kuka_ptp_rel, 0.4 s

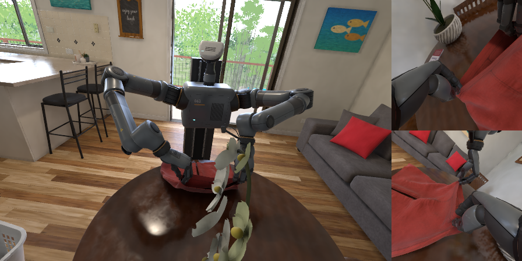R joints 103 83 -120 103 -24 43 101, 523 -163 861, 1 10 -100, 23 97 10, 0, tips 16 43 122, 24 53 126, 6 53 124, -13 48 122. L joints 95 63 -84 105 -100 65 -123, 530 51 865, -13 2 -99, -97 18 13, 0, tips 15 -48 120, 24 -56 125, 6 -56 125, -13 -48 121. Torso joints 493. Camera 1040 -213 1327, -88 15 -45, 12 99 9

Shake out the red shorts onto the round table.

R: PTP_REL {A1 -6.23, A2 -11.57, A3 2.46, A4 -14.99, A5 4.90, A6 2.75, A7 -5.69}
L: PTP_REL {A1 -3.78, A2 -8.56, A3 -1.20, A4 -16.12, A5 1.12, A6 -2.27, A7 -6.53}
